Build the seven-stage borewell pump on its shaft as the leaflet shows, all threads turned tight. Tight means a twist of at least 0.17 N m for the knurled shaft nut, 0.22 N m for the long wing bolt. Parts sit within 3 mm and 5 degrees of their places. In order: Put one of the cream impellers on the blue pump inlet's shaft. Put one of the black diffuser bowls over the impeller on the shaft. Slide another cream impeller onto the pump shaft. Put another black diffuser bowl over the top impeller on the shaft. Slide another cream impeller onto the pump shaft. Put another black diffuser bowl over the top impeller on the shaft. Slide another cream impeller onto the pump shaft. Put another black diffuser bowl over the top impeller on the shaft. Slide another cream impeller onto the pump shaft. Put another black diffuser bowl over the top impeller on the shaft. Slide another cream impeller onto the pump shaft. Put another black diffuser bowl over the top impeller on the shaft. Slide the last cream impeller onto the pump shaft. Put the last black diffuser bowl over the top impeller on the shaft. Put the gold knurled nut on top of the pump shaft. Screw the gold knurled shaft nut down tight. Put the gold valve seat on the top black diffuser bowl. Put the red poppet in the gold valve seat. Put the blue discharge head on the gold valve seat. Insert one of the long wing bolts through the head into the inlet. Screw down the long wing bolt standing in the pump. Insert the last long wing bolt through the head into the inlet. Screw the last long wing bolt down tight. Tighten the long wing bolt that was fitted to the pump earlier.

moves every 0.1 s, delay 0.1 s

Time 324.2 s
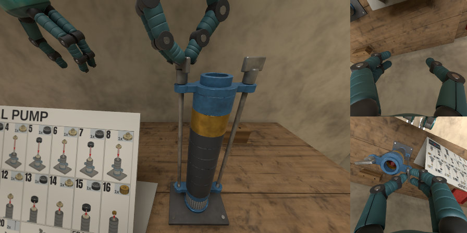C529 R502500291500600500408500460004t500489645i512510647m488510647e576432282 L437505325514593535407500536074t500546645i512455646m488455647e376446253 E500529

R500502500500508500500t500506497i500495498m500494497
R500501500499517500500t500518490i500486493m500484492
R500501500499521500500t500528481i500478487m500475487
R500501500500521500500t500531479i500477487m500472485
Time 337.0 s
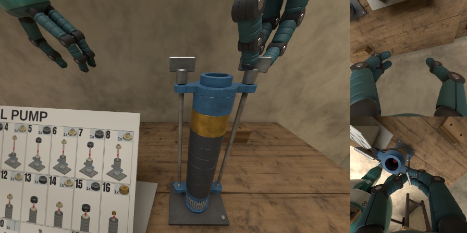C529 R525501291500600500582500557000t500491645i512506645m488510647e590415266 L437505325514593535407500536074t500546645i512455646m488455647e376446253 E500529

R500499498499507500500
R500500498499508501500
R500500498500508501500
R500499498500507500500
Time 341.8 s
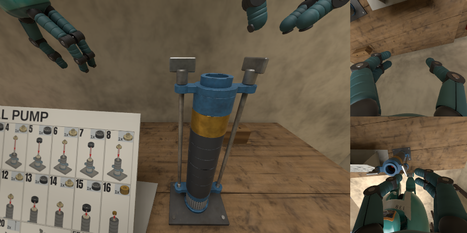C529 R530490291500600500600500495026t500478645i512520646m488521646e592409259 L437505325514593535407500536074t500546645i512455646m488455647e376446253 E500529

R539475500e531503475
R541476500e531506475
R540478500e526507477
R533482500
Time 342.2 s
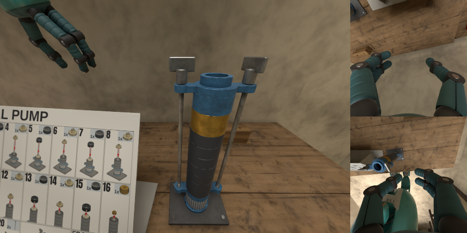C529 R549477291499600500600501495026t500478645i512520646m488521646e608411245 L437505325514593535407500536074t500546645i512455646m488455647e376446253 E500529

R524488500
R512492500
R503497500
R500500500
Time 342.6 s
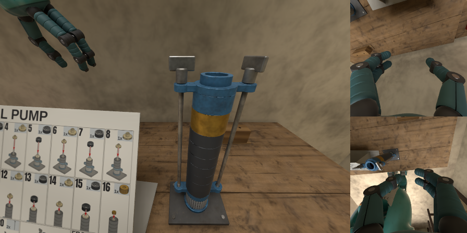C529 R555474291499600500600501495026t500478645i512520646m488521646e612413242 L437505325514593535407500536074t500546645i512455646m488455647e376446253 E500529

hold
hold
hold
hold
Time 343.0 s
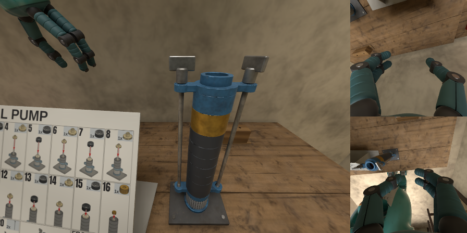C529 R555474291500600500600500495026t500478645i512520646m488521646e612412242 L437505325514593535407500536074t500546645i512455646m488455647e376446253 E500529

hold
hold
hold
hold
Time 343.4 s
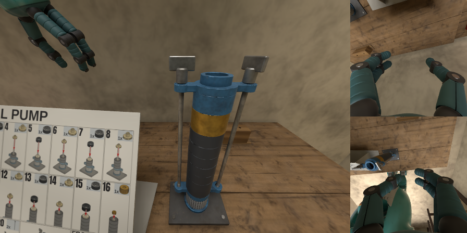C529 R555474291500600500600500495026t500478645i512520646m488521646e612412242 L437505325514593535407500536074t500546645i512455646m488455647e376446253 E500529

done
